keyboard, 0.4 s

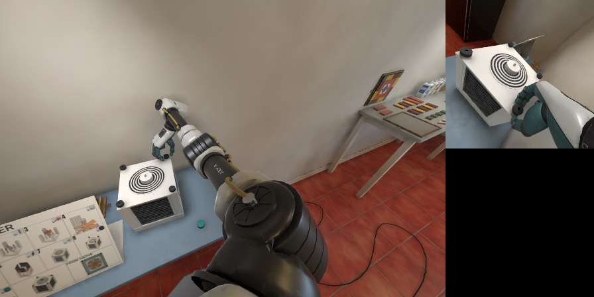R -265 571 577, 0 100 -1, -81 0 -59, 29, tips 15 26 124, 24 70 125, 6 70 125, -10 40 65, -21 39 59. Base. Head -64 42. Camera 795, 0 67 74, 100 0 0

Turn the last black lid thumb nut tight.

> z2 thumb 0 -3 0 index 0 1 0 middle 0 -1 0
